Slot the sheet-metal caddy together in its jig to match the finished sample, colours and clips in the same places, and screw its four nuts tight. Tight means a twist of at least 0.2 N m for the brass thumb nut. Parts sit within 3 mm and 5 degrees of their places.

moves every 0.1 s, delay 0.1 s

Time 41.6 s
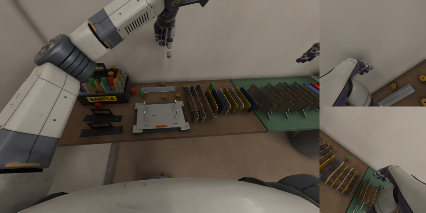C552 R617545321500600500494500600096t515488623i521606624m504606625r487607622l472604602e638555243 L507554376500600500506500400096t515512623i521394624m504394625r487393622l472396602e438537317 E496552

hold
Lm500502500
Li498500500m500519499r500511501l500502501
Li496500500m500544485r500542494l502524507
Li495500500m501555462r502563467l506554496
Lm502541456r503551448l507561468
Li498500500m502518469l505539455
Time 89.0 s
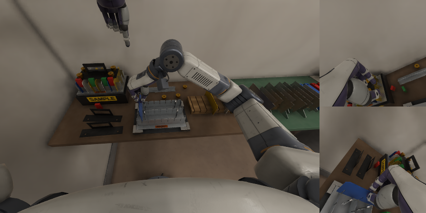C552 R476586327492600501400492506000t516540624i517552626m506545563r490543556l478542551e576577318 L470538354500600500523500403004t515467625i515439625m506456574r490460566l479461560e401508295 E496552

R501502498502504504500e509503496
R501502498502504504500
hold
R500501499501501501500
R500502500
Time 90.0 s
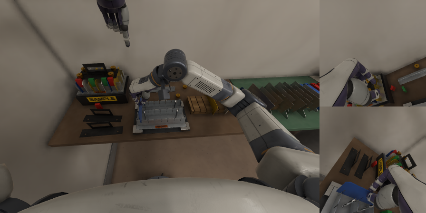C552 R476589326486599505402486511000t516540624i517552626m506545563r490543556l478542551e580581316 L470538354500600500523500403004t515467625i515439625m506456574r490460566l479461560e401508295 E496552

R500505500
R500505500
R500505500
R500505500
R500505500
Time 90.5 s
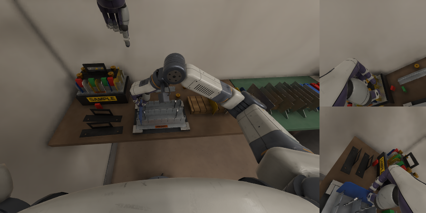C552 R476592326486599505402486511000t516540624i517552626m506545563r490543556l478542551e581582315 L470538354500600500523500403004t515467625i515439625m506456574r490460566l479461560e401508295 E496552

R500505500
R500505500
R500505500
R500505500
R500505499
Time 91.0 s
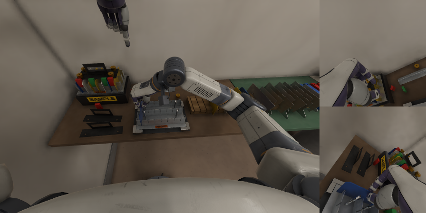C552 R476595326486599505402486511000t516540624i517552626m506545563r490543556l478542551e581584314 L470538354500600500523500403004t515467625i515439625m506456574r490460566l479461560e401508295 E496552

R500505499
R500505500
R500505500
R500505500
R500505500
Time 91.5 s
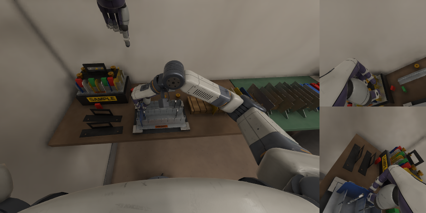C552 R476598326486599505402486511000t516540624i517552626m506545563r490543556l478542551e582586313 L470538354500600500523500403004t515467625i515439625m506456574r490460566l479461560e401508295 E496552

R500505500
R500505500
R500505500
hold
R500500500t504511497
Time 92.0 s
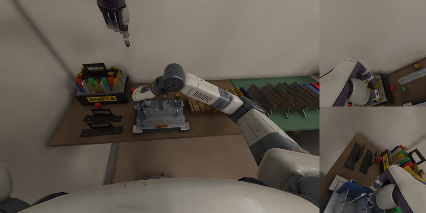C552 R476600326486599505402486511000t516540624i517552626m506545563r490543556l478542551e582587313 L470538354500600500523500403004t515467625i515439625m506456574r490460566l479461560e401508295 E496552

hold
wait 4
Rt503508497i501491497
Rt501503499i500496499
Rt500499500i500501500
Rt500497500i500503500
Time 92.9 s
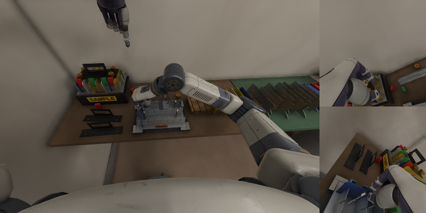C552 R477600326486599505402486511000t516540624i517553626m506545563r490543556l478542551e582587313 L470538354500600500523500403004t515467625i515439625m506456574r490460566l479461560e401508295 E496552

Rt500495500i499508501
Rt500493500i498512500m500499504r500498504l500500502
Rt500492500i498514499m500500506r500499503l501498505
Rt499492501i499506499m500500506r500497504l500499503
Rt499493501i500499499m500498505r500499505l501498505
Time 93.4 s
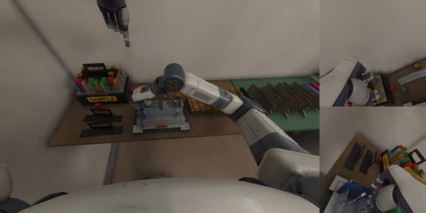C552 R476600326486599505402486511002t516535624i516562626m506544567r490541559l478541553e582587313 L470538354500600500523500403004t515467625i515439625m506456574r490460566l479461560e401508295 E496552

Ri500496500m500498504
R500500500t499495501m500499504r500500504
R501493500l500500502
R502483501r500500502
R513472503t500502500m500501501l500500501
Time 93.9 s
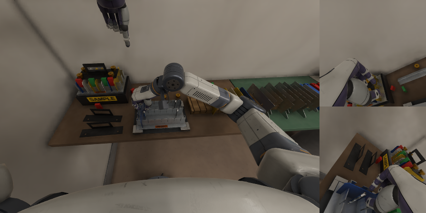C552 R477599326486599505402486511007t515529625i516561626m506543573r490540565l479539559e582586313 L470538354500600500523500403004t515467625i515439625m506456574r490460566l479461560e401508295 E496552

R526468505t500504500
R542476508499499499500t500505500
R553487510
R559496512499499499500
R560499512499499499500
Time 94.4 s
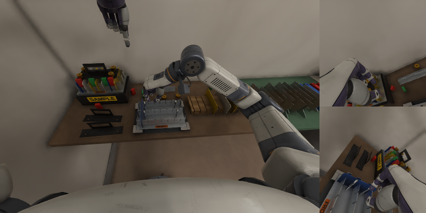C552 R493587329487599505401487511004t515533625i516561626m506544574r490540566l479539560e594580310 L470538354501600500523500403004t515467625i515439625m506456574r490460566l479461560e401508295 E496552

R559500512499499498500
R558500512
R559500513499499499500
R559501512499499499500
R559501512499499498500
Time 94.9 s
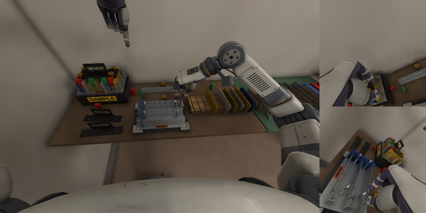C552 R524586335488599503401488509003t515534625i516561626m506544574r490540566l479539560e615577294 L470538354501600500523500403004t515467625i515439625m506456574r490460566l479461560e401508295 E496552

R559500512499499498500
R558500512
R558500512499499499500
R560501512499499498500e514487481
R559502512
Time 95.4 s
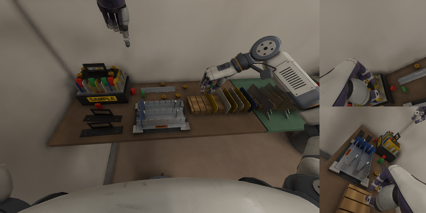C552 R555586341490599502401490508003t515534625i516561626m506544574r490540566l479539560e626572280 L470538354501600500523500403004t515467625i515439625m506456574r490460566l479461560e401508295 E496552

R556506512499499498500
R551513511
R536520508
R519525504
R505518501
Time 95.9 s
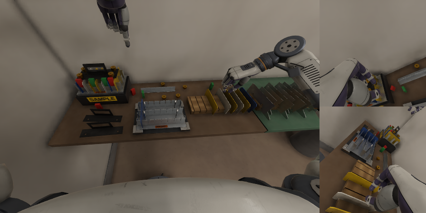C552 R582591347491600500401491507003t515534625i516561626m506544574r490540566l479539560e630569274 L470538354501600500523500403004t515467625i515439625m506456574r490460566l479461560e401508295 E496552

R500507500
R499501500500500499500
hold
hold
R500505500500499500500
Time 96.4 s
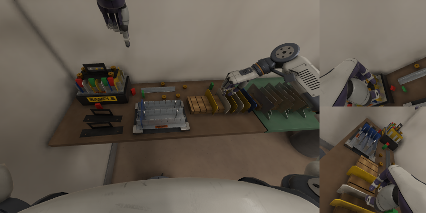C552 R583596347492600500401492506003t515534625i516561626m506544574r490540566l479539560e630570273 L470538354500600500523500403004t515467625i515439625m506456574r490460566l479461560e401508295 E496552

R499510500
R499514500
R500513500
R500509500
hold
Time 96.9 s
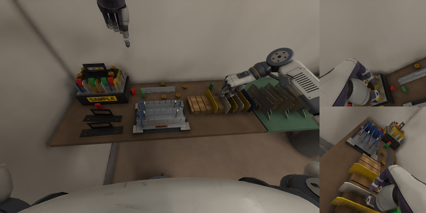C552 R583601347492600500400492505003t515534625i516561626m506544574r490540566l479539560e630572273 L470538354500600500523500403004t515467625i515439625m506456574r490460566l479461560e401508295 E496552

hold
Rt500506500i500495500
hold
Rt500506500i501494500
Rt500506500i501494500
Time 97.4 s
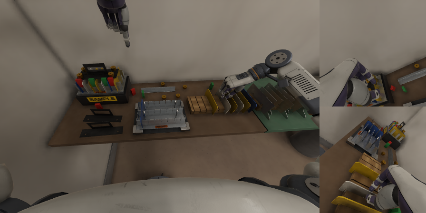C552 R583602347492600500400492506000t515537625i516557626m506544574r490540566l479539560e630572272 L470538354500600500523500403004t515467625i515439625m506456574r490460566l479461560e401508295 E496552

Rt500504499i500497499
Rt501508497i501493497m500500498r500500499l500500499
R500499500t501512495i502489495m500500497r500500497l500500497
R500492500t501513495i502488495m500500497l501500497
R500482500t501512496m500500497r500500497
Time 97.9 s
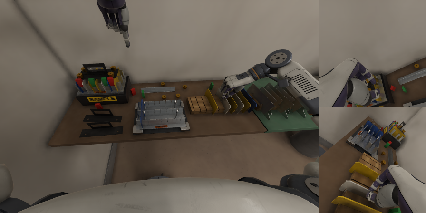C552 R583602347492600500400492506000t515541624i516554625m506544573r490540565l478539558e630572272 L470538354500600500523500403004t515467625i515439625m506456574r490460566l479461560e401508295 E496552

R500468500m500500497r500500497l501501498
R498456500m500500497l500500498
R490451498m500500497r500500497l500500498e497487513
R479454495m500500497r500500497l500500498
R464467492
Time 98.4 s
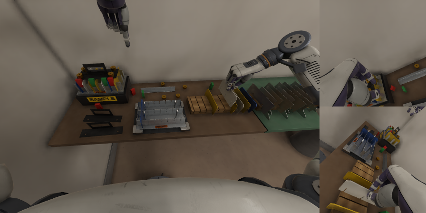C552 R582585347492600500400492506000t515542624i516554625m507544568r490540560l479540555e629568276 L470538354500600500523500403004t515467625i515439625m506456574r490460566l479461560e401508295 E496552

R451482490m500500497r500501498l500501498
R445493489
R443498488
R443499488i502489496m500501498r499501499l500501499
R443500488
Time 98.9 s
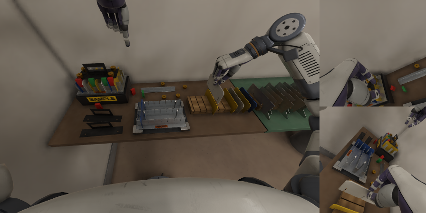C552 R557575341493600500400493506000t515542624i516554625m507544564r491541558l479541552e624568285 L470538354500600500523500403004t515467625i515439625m506456574r490460566l479461560e401508295 E496552

R443500489
R444500489r500501499e477503526
R444499488e476501526
R443499488
R444499488
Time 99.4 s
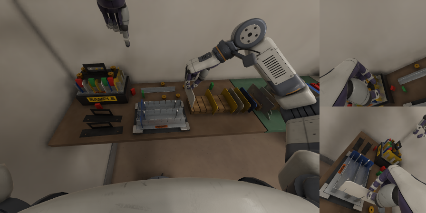C552 R528575336493600500400493506000t515542624i517554625m507545563r490542556l478542551e613571298 L470538354500600500523500403004t515467625i515439625m506456574r490460566l479461560e401508295 E496552

R444499488
R443501488
R444502488
R448509489
R453516490
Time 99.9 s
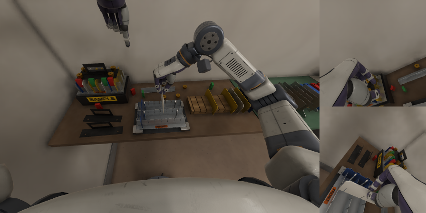C552 R498576330493600500400493506000t515542624i517554625m507545563r490542556l478542551e593571313 L470538354500600500523500403004t515467625i515439625m506456574r490460566l479461560e401508295 E496552

R470523494
R486525497
R498517499
R501506500
hold
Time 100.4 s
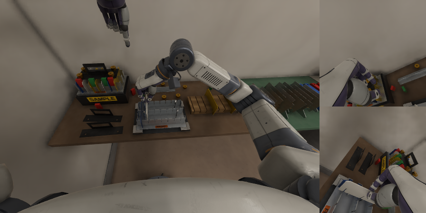C552 R484586327493600500400493506000t515542624i517554625m507545563r490542556l478542551e584576316 L470538354500600500523500403004t515467625i515439625m506456574r490460566l479461560e401508295 E496552

hold
R500500500
R501502500501500500500
R502504499502501501500
R502504499502501501500
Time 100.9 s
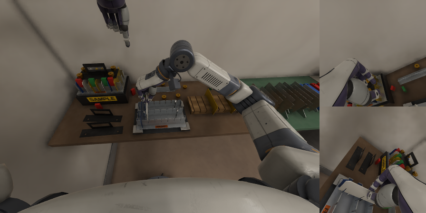C552 R484586327492600501400492506000t515542624i517554625m507545563r490542556l478542551e584577316 L470538354500600500523500403004t515467625i515439625m506456574r490460566l479461560e401508295 E496552

R501505500
R500505500
R500505500
R500505500
R500505500
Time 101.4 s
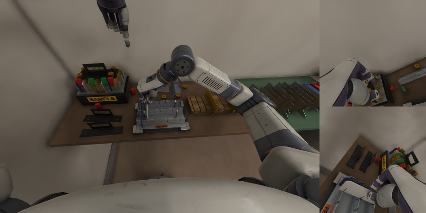C552 R485589327492600502401491506000t515542624i517554625m507545563r490542556l478542551e585578315 L470538354500600500523500403004t515467625i515439625m506456574r490460566l479461560e401508295 E496552

R500505500
R500505500
R500506500
R500505500t503511496r500501499l500500499
R500505500
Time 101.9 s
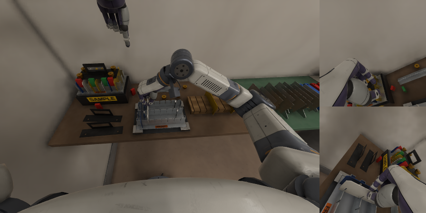C552 R485592327492600502401491506000t515542624i517554625m507545563r490542556l478542551e586580314 L470538354500600500523500403004t515467625i515439625m506456574r490460566l479461560e401508295 E496552

R500505500
R500505500
R500504500
R500505500
R500505500
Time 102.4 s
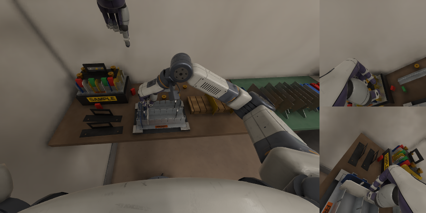C552 R485595327492600502401491506000t516542624i517554625m507545563r490543555l478542550e586582313 L470538354500600500523500403004t515467625i515439625m506456574r490460566l479461560e401508295 E496552

R500505500
R500505500
R500505500
R500505500
R500505500
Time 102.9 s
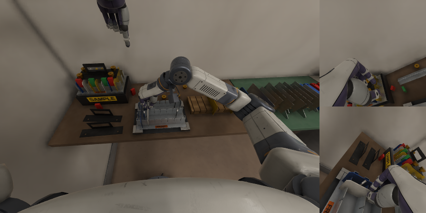C552 R485598327492600502401491506000t516542624i517554625m507545563r490543555l478542550e587583312 L470538354500600500523500403004t515467625i515439625m506456574r490460566l479461560e401508295 E496552

R500505500
R500505499
R500505499
R500503500
R500499500
